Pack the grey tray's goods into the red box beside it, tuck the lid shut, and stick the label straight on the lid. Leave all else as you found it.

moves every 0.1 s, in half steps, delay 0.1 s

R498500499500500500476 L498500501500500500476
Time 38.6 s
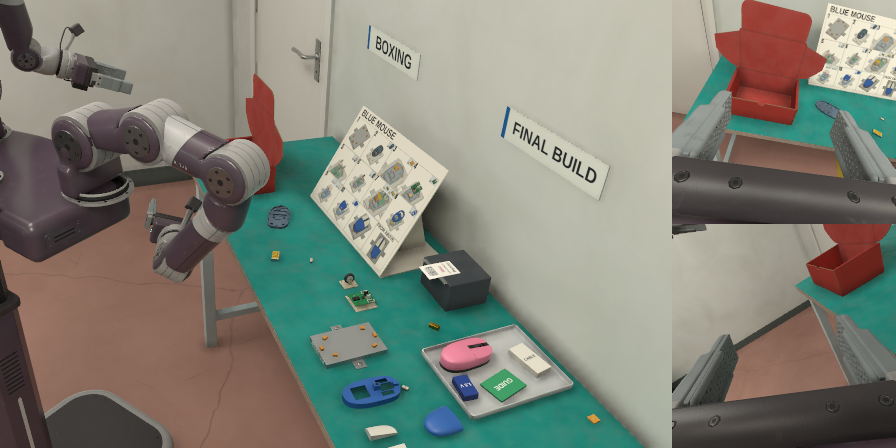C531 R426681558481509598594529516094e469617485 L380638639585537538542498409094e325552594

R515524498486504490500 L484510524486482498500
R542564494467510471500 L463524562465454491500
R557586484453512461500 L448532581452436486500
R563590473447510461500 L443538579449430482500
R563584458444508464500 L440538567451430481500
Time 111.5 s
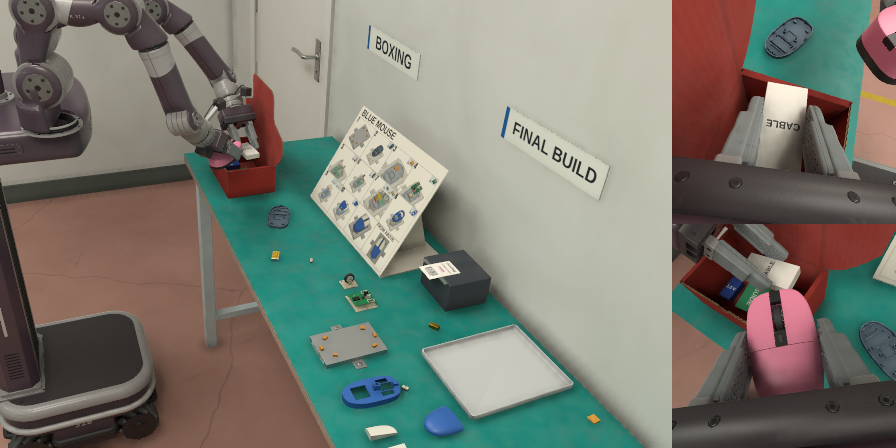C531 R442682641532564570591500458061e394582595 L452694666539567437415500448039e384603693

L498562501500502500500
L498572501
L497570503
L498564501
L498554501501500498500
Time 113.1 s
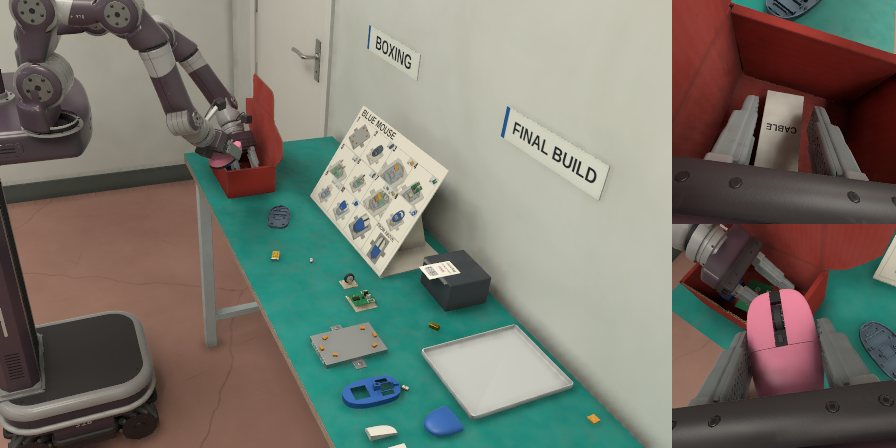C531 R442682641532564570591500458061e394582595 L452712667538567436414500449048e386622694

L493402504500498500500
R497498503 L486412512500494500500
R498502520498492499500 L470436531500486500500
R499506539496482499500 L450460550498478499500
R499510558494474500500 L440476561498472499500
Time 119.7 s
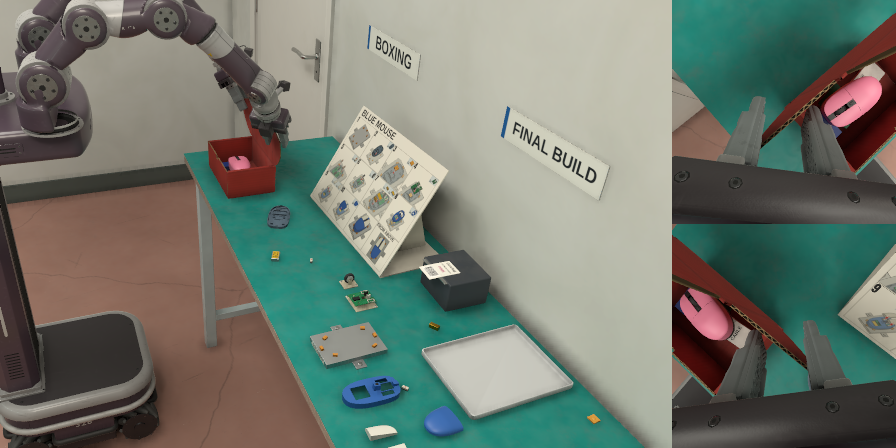C531 R474679655517584552595500469034e414587608 L445680716550584477458500409033e372583707

R478500497500522500497 L486500485500476500497
R477500499500522500500 L486500483499478502500
R478500504500520500497 L487500481500480500497
R477500506500512500500 L489498480500488500500
R479500508500506500497 L489498480500494500497
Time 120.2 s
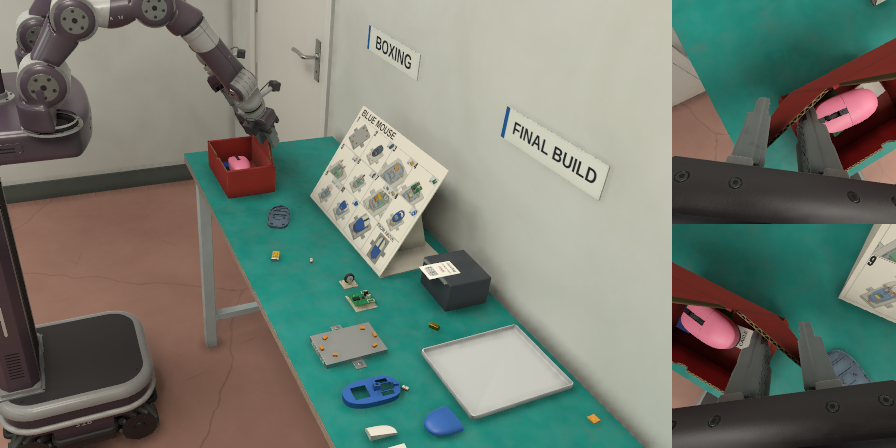C531 R468679655527584547587500450029e407581609 L441681712553584488478500402028e370579701

R483498509500516500500 L493498481500484500500
R484498510500530500497 L497498482500468500497
R484498510500538500500 L497498482500462500500
R486498511500538500497 L497498482498462499497
R488498511500538500500 L499500483498462499500
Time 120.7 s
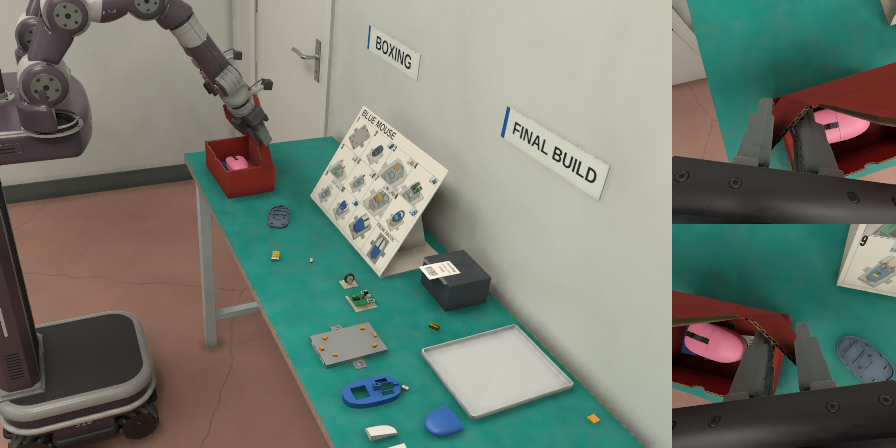C531 R464679657538584539572500431021e401579613 L440680708554584501502500400021e368577695

R490500512500538500497 L503500484500462500497
R490500514500538500500 L503498484500462500500
R492500514500538500497 L505498485500460500497
R495500515500538500500 L505498485500460500500
R495500515500538500497 L505498485501464498497
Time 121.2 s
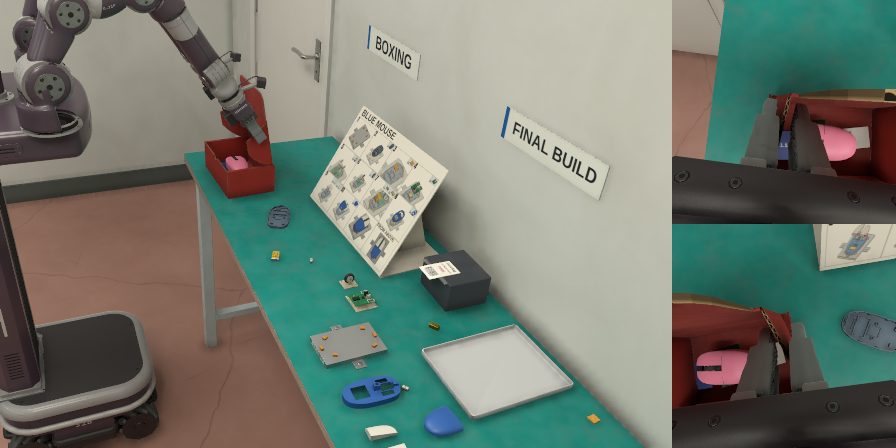C531 R462679660549584523542500409016e397577620 L441681704550584521538500408015e366580685

R496500513500530500500 L506498487501472498500
R499502510500518500497 L505500489500480500497
R501502504501508498500
R502500501501502498497 L504498495500498500497
hold
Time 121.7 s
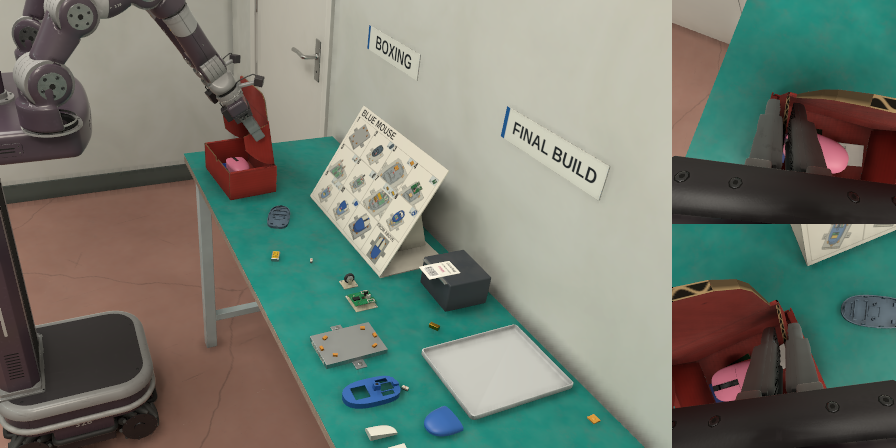C531 R461679662553584513524500403006e397576627 L441681702545584531556501417008e368582680

R501498502502500501497
hold
L504496495501502498497
R499500504
hold
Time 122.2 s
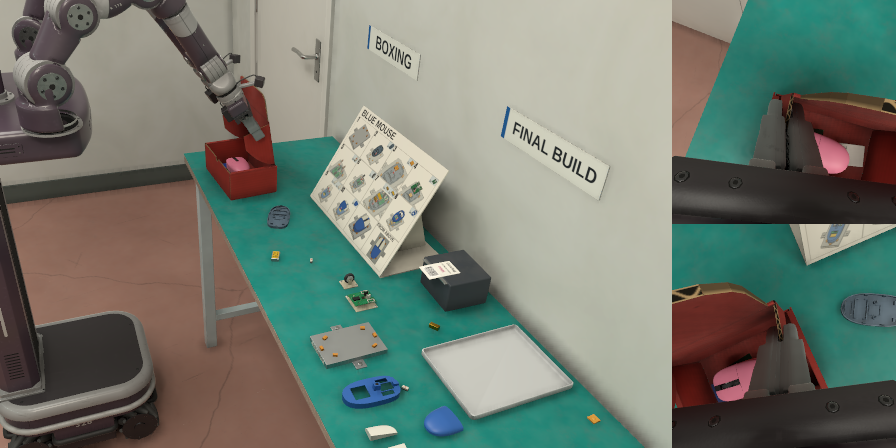C531 R461679662552584513523501403003e397576626 L441681702545584531556500417007e368582680

R497500503499498498507 L502498494
R488506498499498496500 L493504489501502496500
R475514494500498494500 L481512486502502492500
R466524490500496492500 L470522481504504493500
R460532488502496492507e474530490 L467530479504504493500e485518493
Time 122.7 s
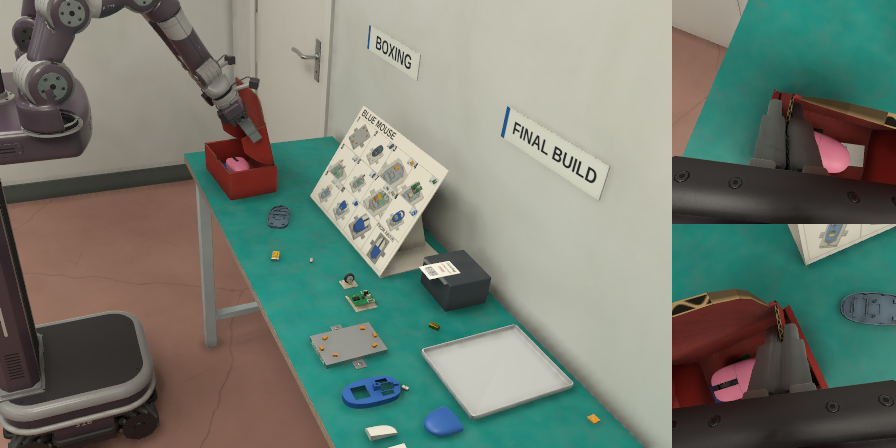C531 R459680661556581514522502402004e394578625 L439682701549581532556499417007e364584679

R461536490502496494500 L468534482502502492500
R467540492500498494507 L471538485502502494500
R472542496499498496500 L474540488502502494500
R475542499499496496507 L478540489501502496500
R480536502499496496500 L483536493501500498500
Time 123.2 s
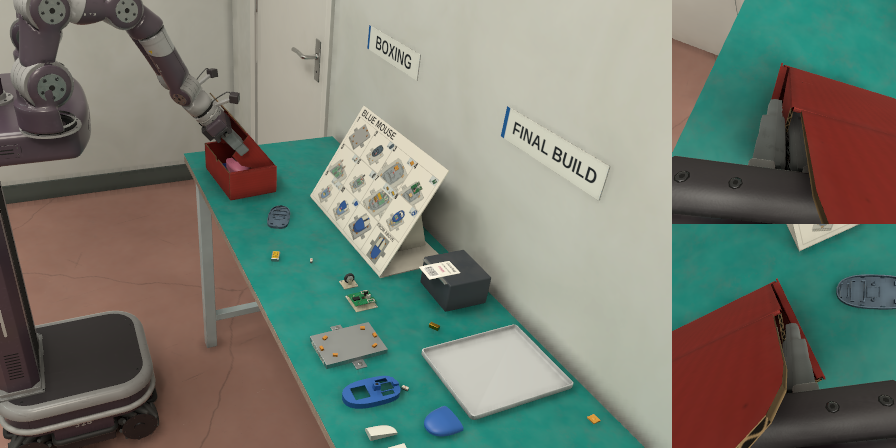C531 R451688656563575517522504402007e386587621 L431690697556575535556497417007e356592677

R486530504501496498507 L489530497501500498500
R491520508 L492520498500502500500
R495512509498496501500
hold
hold
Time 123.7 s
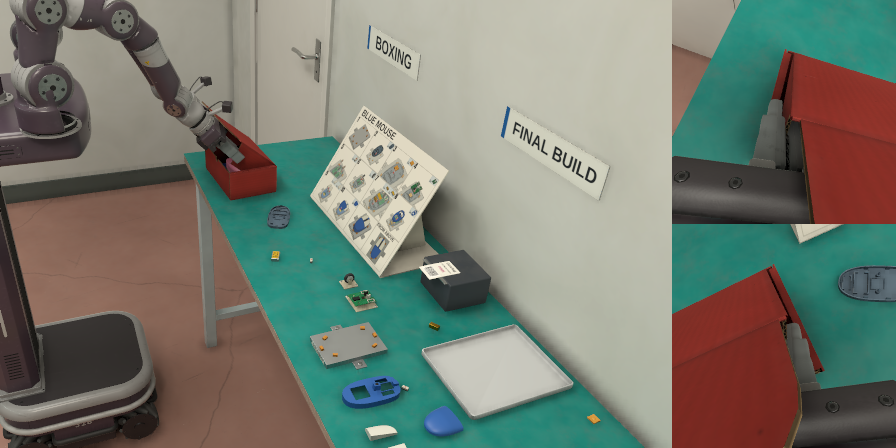C531 R448693656566573519523505403008e383592619 L429694696559572536555497417007e353598676

R497506510495498503511
hold
R497498503497496503500
R478476491496488507500
R462454480492480512520
